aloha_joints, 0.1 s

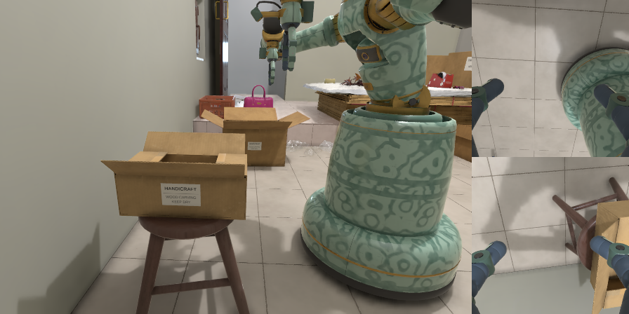R joints 93 36 -72 127 82 -97 -3, 379 -44 582, 0 12 -99, 0 99 12, 52, tips 0 -33 97, 0 30 97. L joints 51 76 -13 118 87 -110 123, 385 325 623, -2 0 -100, 0 -100 0, 56, tips 0 33 97, 0 -34 97. Torso joints 6. Camera 460 829 613, 3 -95 -31, -100 -4 2
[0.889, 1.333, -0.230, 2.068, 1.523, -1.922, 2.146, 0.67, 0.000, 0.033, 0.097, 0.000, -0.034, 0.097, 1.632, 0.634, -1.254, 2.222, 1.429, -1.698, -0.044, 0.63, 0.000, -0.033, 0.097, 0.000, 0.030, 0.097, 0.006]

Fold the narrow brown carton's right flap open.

[1.022, 1.155, -0.363, 1.991, 1.394, -2.001, 2.160, 0.55, 0.000, 0.031, 0.098, 0.000, -0.019, 0.096, 1.567, 0.638, -1.242, 2.130, 1.375, -1.581, -0.156, 0.54, 0.000, -0.028, 0.097, 0.000, 0.025, 0.097, 0.005]
